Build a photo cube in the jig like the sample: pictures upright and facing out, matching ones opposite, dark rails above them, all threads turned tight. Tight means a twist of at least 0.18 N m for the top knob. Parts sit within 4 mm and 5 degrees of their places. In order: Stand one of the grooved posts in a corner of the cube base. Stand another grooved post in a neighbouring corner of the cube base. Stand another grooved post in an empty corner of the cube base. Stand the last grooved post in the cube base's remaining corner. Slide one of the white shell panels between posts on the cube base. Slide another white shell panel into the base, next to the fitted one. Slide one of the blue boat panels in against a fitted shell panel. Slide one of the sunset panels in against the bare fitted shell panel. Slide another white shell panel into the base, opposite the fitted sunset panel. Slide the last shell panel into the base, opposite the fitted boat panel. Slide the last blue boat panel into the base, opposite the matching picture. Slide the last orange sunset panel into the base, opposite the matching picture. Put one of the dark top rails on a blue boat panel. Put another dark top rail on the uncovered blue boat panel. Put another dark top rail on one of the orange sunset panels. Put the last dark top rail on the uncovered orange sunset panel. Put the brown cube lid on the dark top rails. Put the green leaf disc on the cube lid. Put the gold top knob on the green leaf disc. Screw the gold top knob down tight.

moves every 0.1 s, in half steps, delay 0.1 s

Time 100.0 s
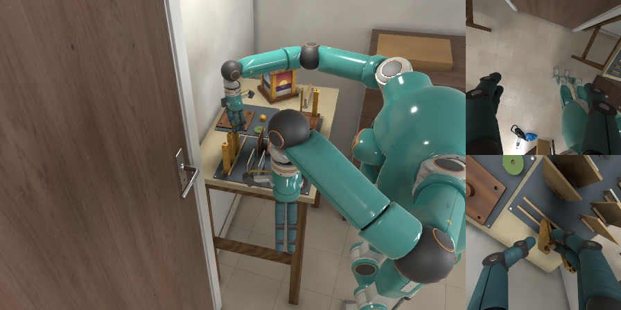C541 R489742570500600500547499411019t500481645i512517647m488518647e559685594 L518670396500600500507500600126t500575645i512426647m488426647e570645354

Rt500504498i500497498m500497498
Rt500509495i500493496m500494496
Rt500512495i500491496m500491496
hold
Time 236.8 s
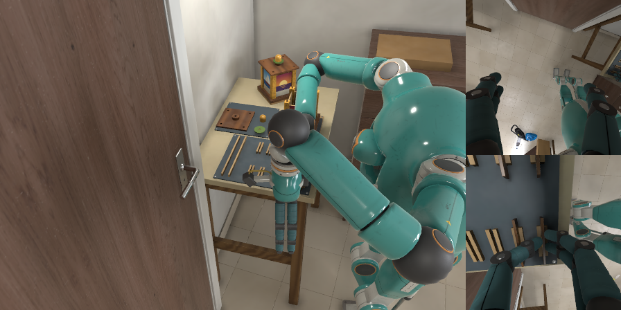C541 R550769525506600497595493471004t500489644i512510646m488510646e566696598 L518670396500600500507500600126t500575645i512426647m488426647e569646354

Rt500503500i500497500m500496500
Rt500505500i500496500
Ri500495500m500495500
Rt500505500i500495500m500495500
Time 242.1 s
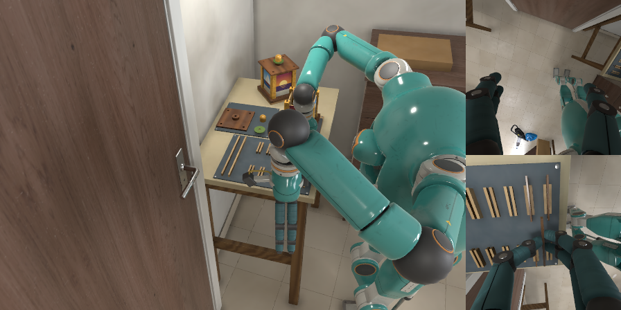C541 R551750546506600497595493471000t500491645i512508646m488508647e581678610 L518670396500600500507500600126t500575645i512426647m488426647e569646354

R479426592496498499500
R480430594496498499500
R480434596496498499500
R481438600496500499500
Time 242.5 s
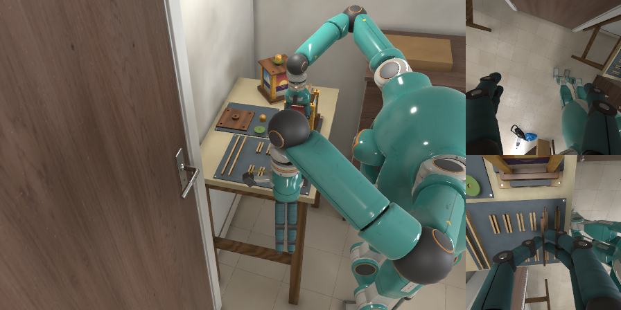C541 R546732569506600494596492472000t500491645i512508646m488508647e602659615 L518670396500600500507500600126t500575645i512426647m488426647e569646354

R484442605496500499500
R489450610498498500500
R493462611498498500500
R499476612498498500500
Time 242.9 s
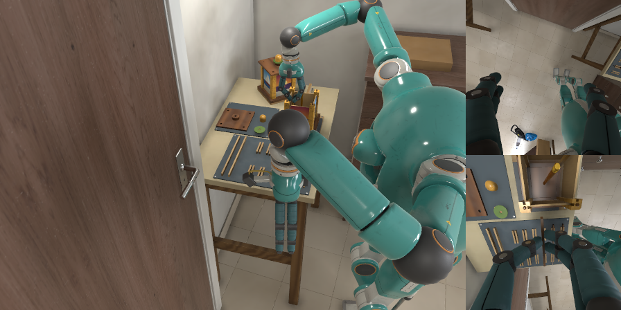C541 R543722589507599491596491472000t500491645i512508646m488508647e610654614 L518670396500600500507500600126t500575645i512426647m488426647e569646354

R504492607
R504514588500500500500
R503534562
R502544535500500500500
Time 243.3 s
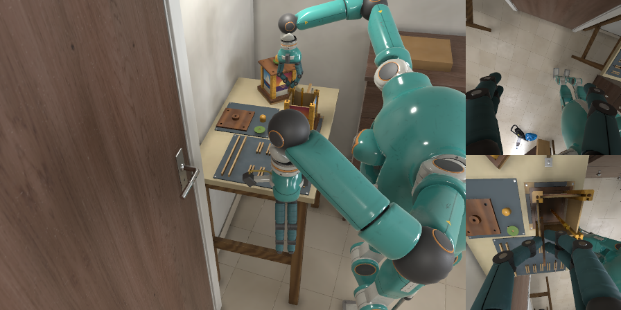C541 R544723610507599490596491473000t500491645i512508646m488508647e614652614 L518670396500600500507500600126t500575645i512426647m488426647e569646354

R499544514
R499528504
R500512500
R500502500
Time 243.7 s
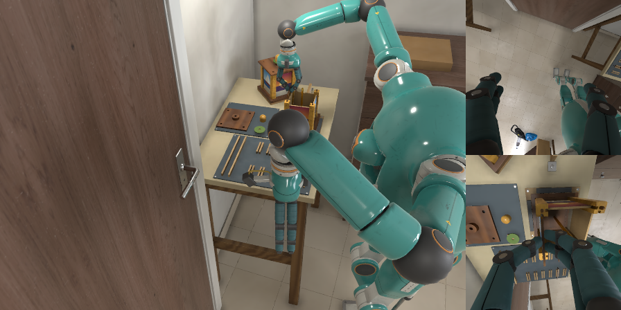C541 R544730613507599490596491473000t500491645i512508646m488508647e613653615 L518670396500600500507500600126t500575645i512426647m488426647e569646354

hold
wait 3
R502506498
R504510499
R502510498
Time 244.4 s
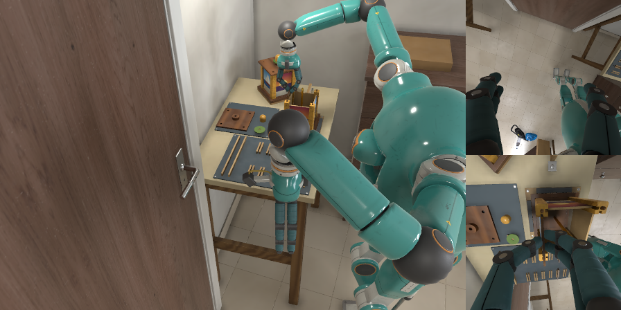C541 R544731613507599490596491473000t500491645i512508646m488508647e613653615 L518670396500600500507500600126t500575645i512426647m488426647e569646354

R500506500
R500504500
R500506500
R499506504
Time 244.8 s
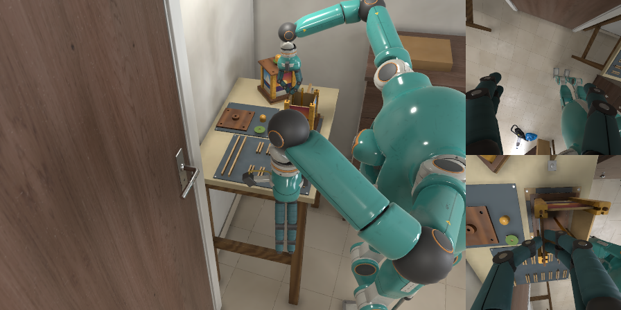C541 R545732613507599490596491473000t500491645i512508646m488508647e613654615 L518670396500600500507500600126t500575645i512426647m488426647e569646354

R499508506
R499508504
R500508500
R500506498504500501500
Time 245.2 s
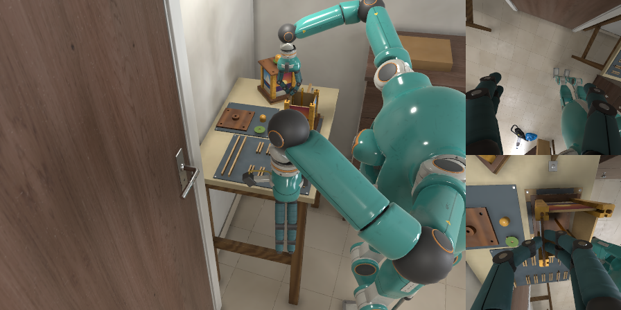C541 R544734614507599490596491473000t500491645i512508646m488508647e612654615 L518670396500600500507500600126t500575645i512426647m488426647e569646354

R500504498508502500500
R500502498509502498500
R499502496507502497500
hold
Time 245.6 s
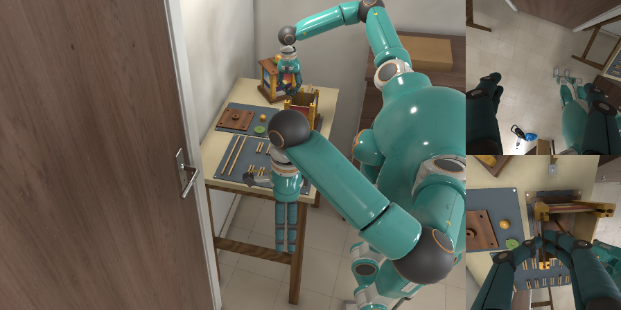C541 R545735613508600495595491471000t500491645i512508646m488508647e612654615 L518670396500600500507500600126t500575645i512426647m488426647e569646354

R500502498502500500500
hold
hold
R500506502500500498500
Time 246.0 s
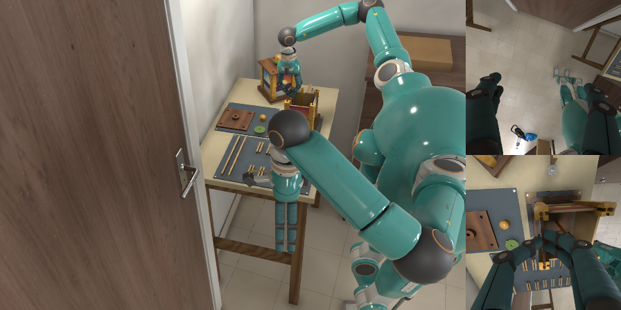C541 R545735613508600496595492471000t500491645i512508646m488508647e612655615 L518670396500600500507500600126t500575645i512426647m488426647e569646354

R500510502
R500508500498500498500
hold
hold
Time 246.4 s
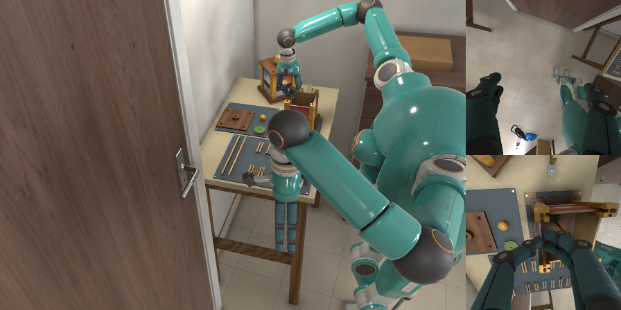C541 R545736613509599495595490471000t500491645i512508646m488508647e611655615 L518670396500600500507500600126t500575645i512426647m488426647e569646354

Rt500506497i500496498m500495498
Rt500502499i500498499m500498499
Rt500499500i500501500m500501500
Rt500498500i500502500m500502500
Rt500497500i500503500m500503500
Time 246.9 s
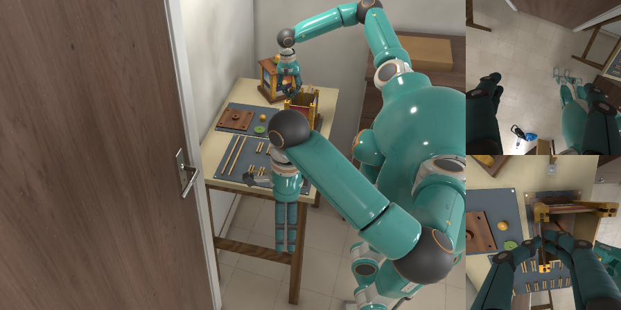C541 R545736613509599495595490471001t500490645i512508646m488508647e611656615 L518670396500600500507500600126t500575645i512426647m488426647e569646354

Rt500496500i500504500m500504500
Rm500504500
Ri500503500
Rm500502500
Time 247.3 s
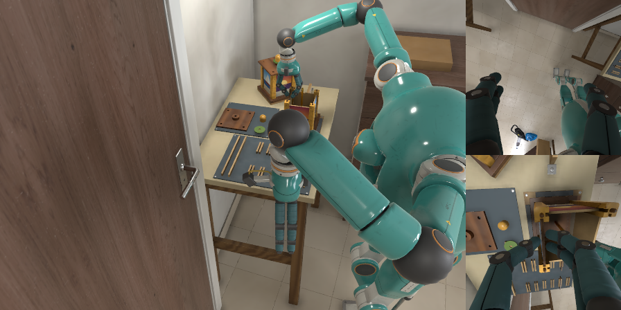C541 R545736613509599495595490471009t500486645i512513646m488513647e611656615 L518670396500600500507500600126t500575645i512426647m488426647e569646354

Rt500499500
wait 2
R498500500
hold
R498496500
R500474500
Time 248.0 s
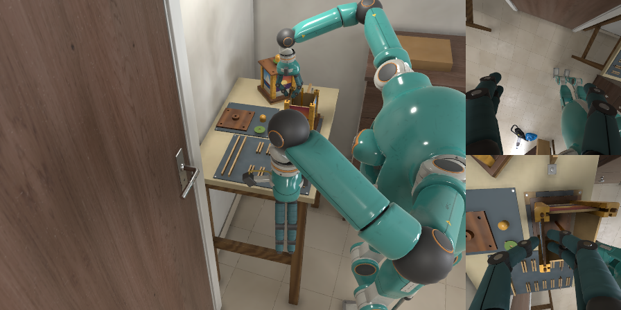C541 R544736613509599495595490471012t500485645i512514646m488514647e611656615 L518670396500600500507500600126t500575645i512426647m488426647e569646354

R499450496500498500500
R497438483500486502500
R492442468500472502500
R487464451497454504500
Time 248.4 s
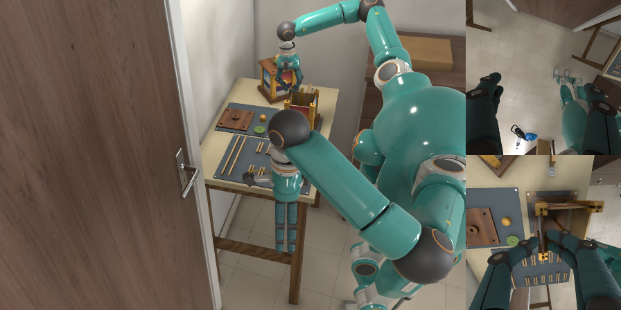C541 R544727611508600496596491475012t500485645i512514646m488514647e612653615 L518670396500600500507500600126t500575645i512426647m488426647e569646354

R482486435495440503500
R480504431497430506500
R482516435497426506500
R483522440497426506500e471514501
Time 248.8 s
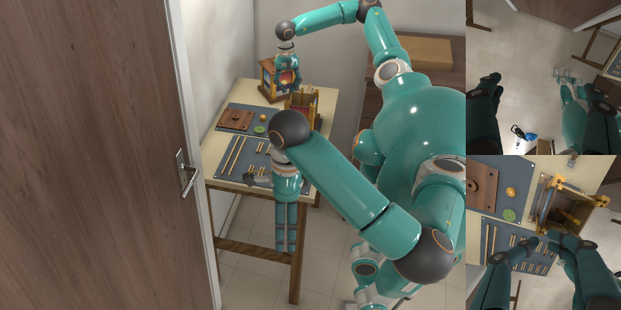C541 R540723599507600497598494516012t500485645i512514646m488514647e609655615 L518670396500600500507500600126t500575645i512426647m488426647e569646354

R484526444497426506500e472508499
R486526446497424506500e474510499
R489528449497424506500e474516499
R493528452499424506500e474520499
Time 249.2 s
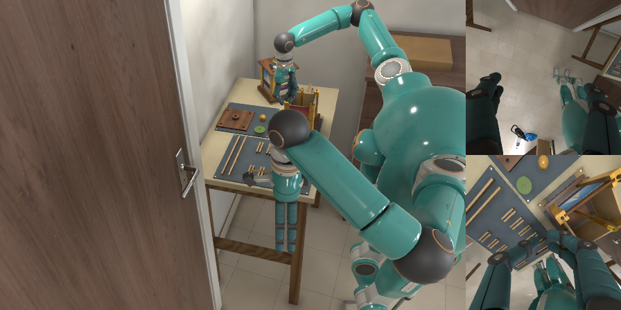C541 R537728587504600498575498567012t500485645i512514646m488514647e603657615 L518670396500600500507500600126t500575645i512426647m488426647e569646354

R497528453499426504500
R499528453499426504500
R503532454501426504500
R508532457501424506500
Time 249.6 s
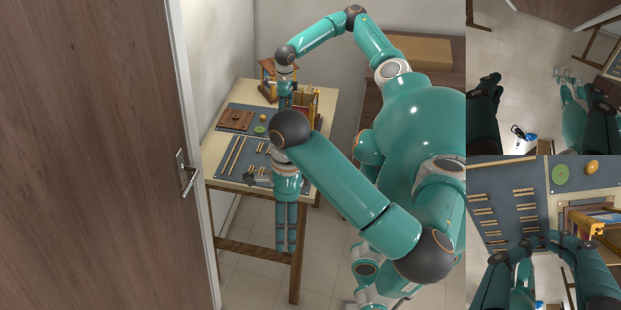C541 R536734576502600499528500596012t500485645i512514646m488514647e598662615 L518670396500600500507500600126t500575645i512426647m488426647e569646354

R514536458501424504500
R520536461501424504500
R525538462502424502500
R535540468504426503500
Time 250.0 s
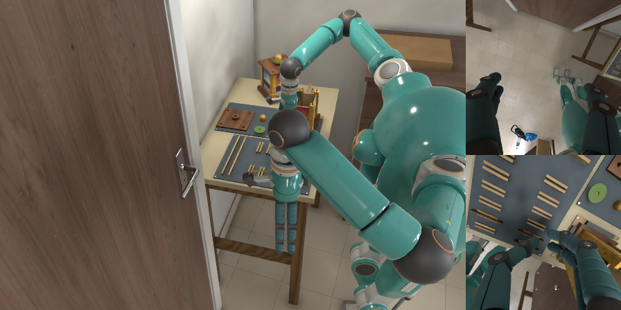C541 R538742567499600500472500596012t500485645i512514646m488514647e594666614 L518670396500600500507500600126t500575645i512426647m488426647e569646354

R542542471504426503500
R550544475504424503500
R555546476504426503500
R557552476504432503500e506512503
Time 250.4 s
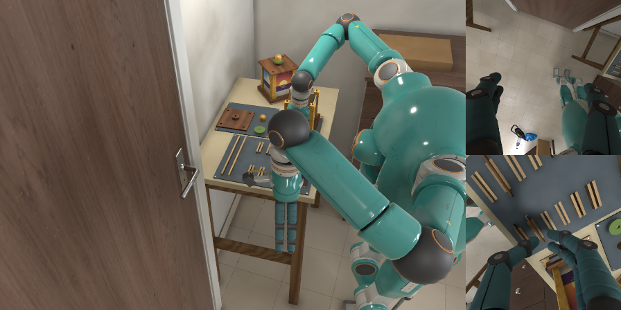C541 R547751561496600501425496566012t500485645i512514646m488514647e595669615 L518670396500600500507500600126t500575645i512426647m488426647e569646354

R557554478504442501500
R542546483502464500500
R524536490
R509520496
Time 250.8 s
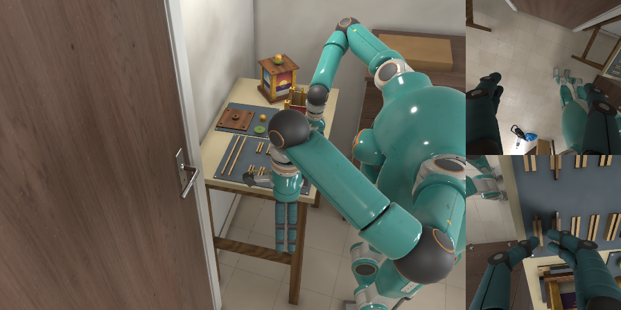C541 R558761556494600502405494530012t500485645i512514646m488514647e595674615 L518670396500600500507500600126t500575645i512426647m488426647e569645354

R504508499
hold
hold
hold
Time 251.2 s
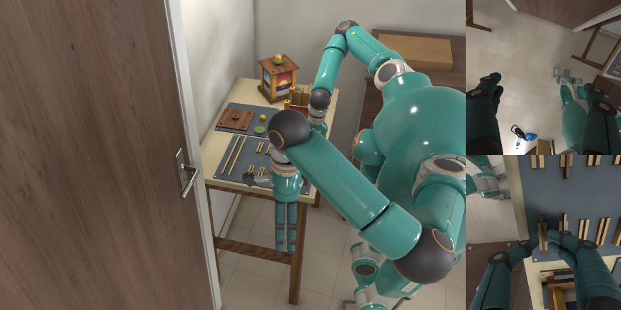C541 R560764555495600501405494530012t500485645i512514646m488514647e595675615 L518670396500600500507500600126t500575645i512426647m488426647e569645354

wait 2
R498510500502500500500t500502500i500499500m500498500
R496520499t500505498i500497499m500496498
R498522500t500501500i500499500m500498500
R500518500t500504499i500497499m500497499
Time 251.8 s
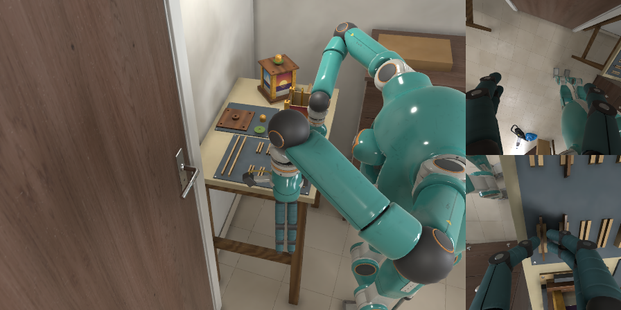C541 R559767555494600502405494530007t500488645i512512646m488512646e594677615 L518670396500600500507500600126t500575645i512426647m488426647e569645354

R502512500t500499500i500501500m500501500
R500504500t500503499i500498499m500498499
Rt500498501i500500501m500501501
hold
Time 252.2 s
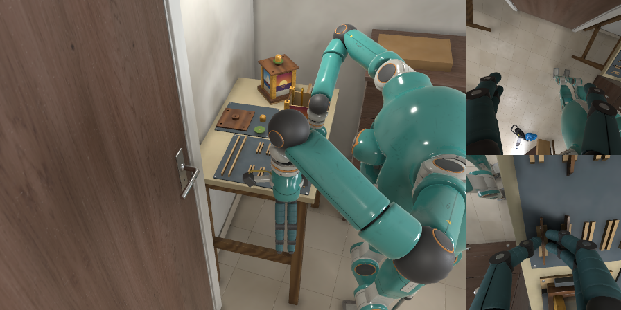C541 R559769555494600502405494530005t500489644i512512646m488511646e593679615 L518670396500600500507500600126t500575645i512426647m488426647e569645354

Rt500498501
hold
Rt500499501
hold
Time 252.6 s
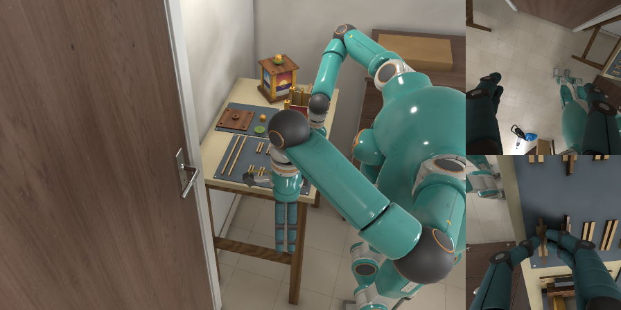C541 R559769555494600502405494530007t500488645i512512647m488512647e593679615 L518670396500600500507500600126t500575645i512426647m488426647e569645354

Rt500504501i500495500m500494500
Rt500505500
Rt500506500i500495500
Rt500502499i500499499m500499499
Rt500505498i500497498m500496498
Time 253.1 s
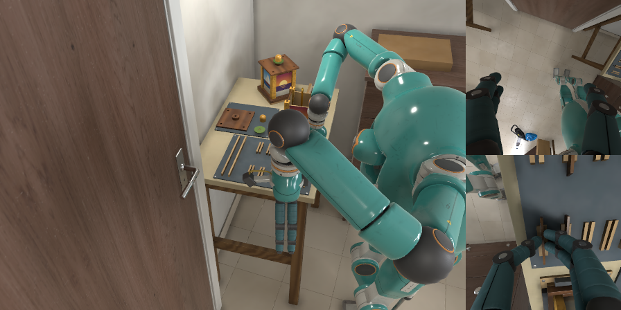C541 R559768555494600502405494530002t500490646i512509647m488509648e593679615 L518670396500600500507500600126t500575645i512426647m488426647e569645354

Rt500507496i500495497m500494497
R498502498
R495502485i500494498m500494497
R491502472
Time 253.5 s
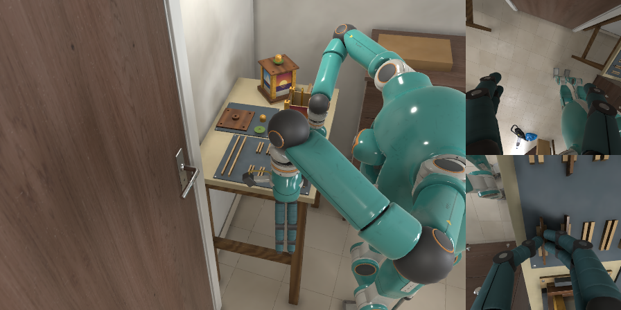C541 R559769555494600502405494530000t500491645i512508646m488508647e593679615 L518670396500600500507500600126t500575645i512426647m488426647e569645354

R488502465t500506498
R488502465
R490502468
R491502472
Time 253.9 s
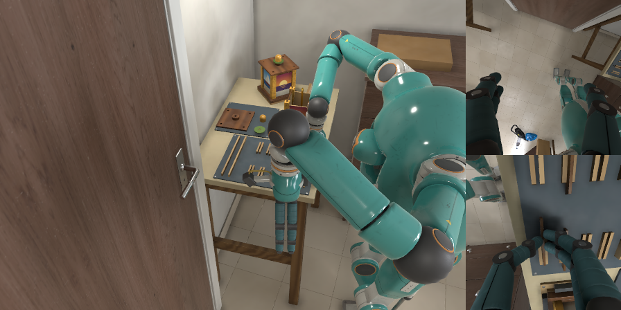C541 R557769549495600502405494530000t500491645i512508646m488508646e588684613 L518670396500600500507500600126t500575645i512426647m488426647e569645354

R495500485
hold
hold
R500500500t500504498i500497499m500497499
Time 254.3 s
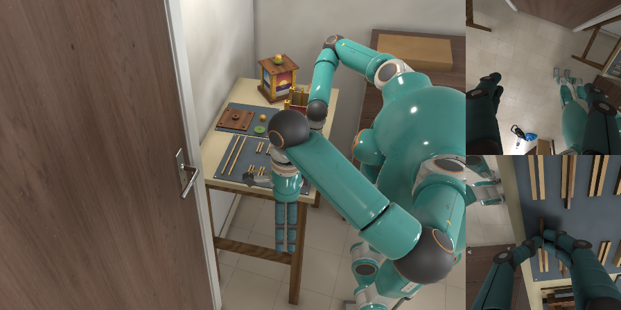C541 R556769546494600502405494530000t500491646i512508646m488508646e584687611 L518670396500600500507500600126t500575645i512426647m488426647e569645354

Rt500501500i500499500m500499500
Rt500499500i500501500m500501500
Rt500498500i500503500m500503500
Rt500496500i500504500m500504500
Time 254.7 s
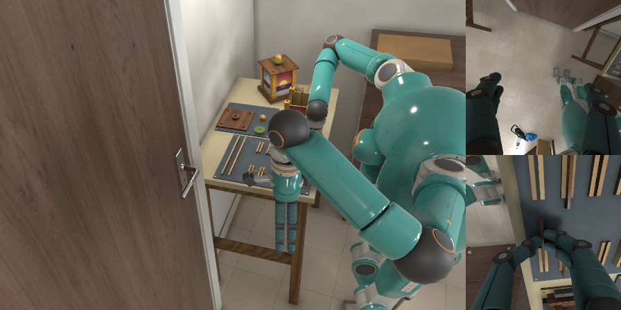C541 R556769546494600502405494530002t500490646i512508647m488508647e584687611 L518670396500600500507500600126t500575645i512426647m488426647e569645354

Rt500496500i500505500m500505500
hold
hold
hold
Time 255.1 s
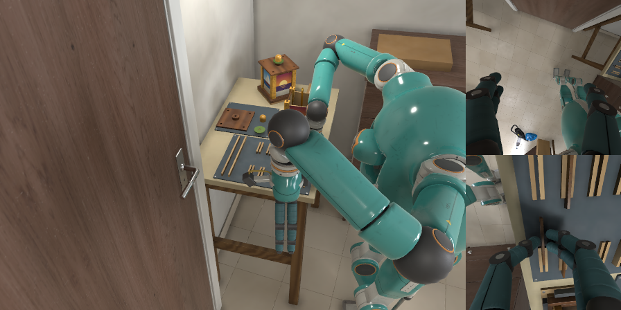C541 R556769546494600502405494530010t500486646i512513647m488513646e584687611 L518670396500600500507500600126t500575645i512426647m488426647e569645354

hold
R500502500
hold
R500504500
R500506500
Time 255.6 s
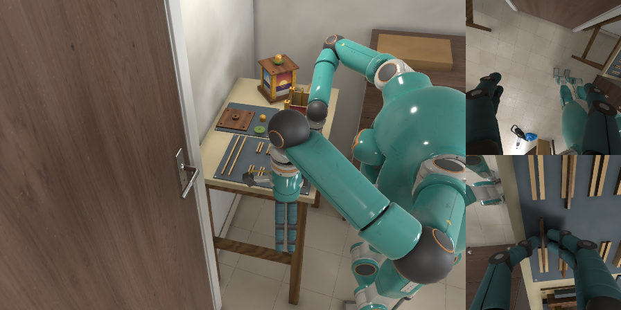C541 R556769546494600502405494530012t500485646i512514647m488514647e584687611 L518670396500600500507500600126t500575645i512426647m488426647e569645354

hold
R500504500t500499500
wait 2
Rt500504500i500494500m500495500
hold
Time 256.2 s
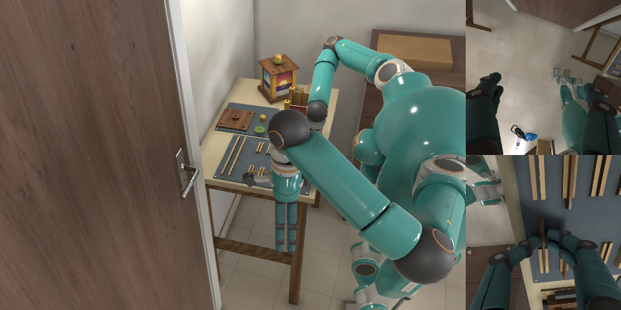C541 R556770546495600502405494530010t500486645i512513647m488513647e584688611 L518670396500600500507500600126t500575645i512426647m488426647e569645354

Rm500495500
Rt500504500i500494500m500495500
Rt500504501i500495500m500495500
Rt500501500i500498499m500499500
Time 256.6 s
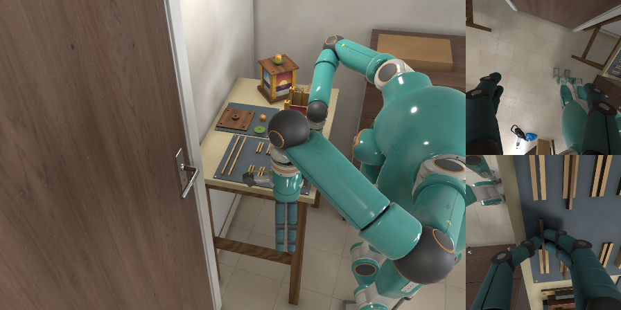C541 R556770545495600502405494530002t500489645i512508647m488509647e584688611 L518670396500600500507500600126t500575645i512426647m488426647e569645354

Rt500503498i500497498m500498498
Rt500506496i500495497m500495497
Rt500508496i500494497m500494497
hold
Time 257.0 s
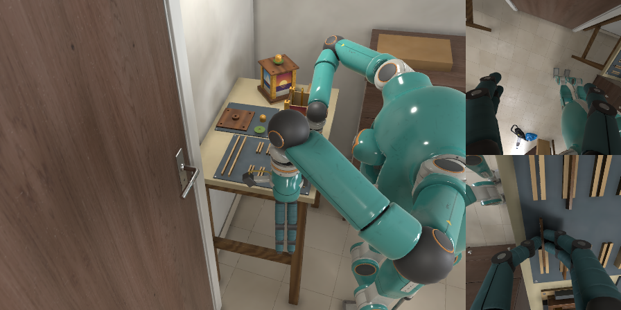C541 R556770546495600502405494530000t500490645i512507647m488508646e584688611 L518670396500600500507500600126t500575645i512426647m488426647e569645354

Ri500494497
hold
hold
R498484502
R493464505
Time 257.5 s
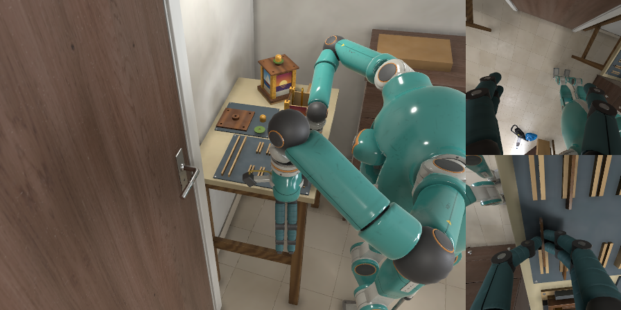C541 R556769546495600502405494530000t500490645i512507646m488507646e584687611 L518670396500600500507500600126t500575645i512426647m488426647e569645354

R477446514
R461438525
R447434535502500500500
R445430543
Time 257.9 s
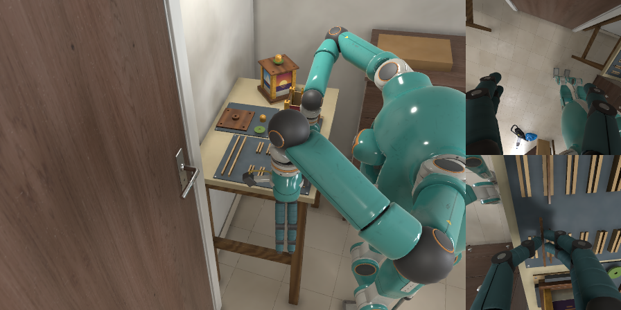C541 R550758550494600502405494530000t500490645i512507646m488507646e586680612 L518670396500600500507500600126t500575645i512426647m488426647e569645354

R459426555502500500500
R481424568504500499500
R508426579
R529428585504500499500
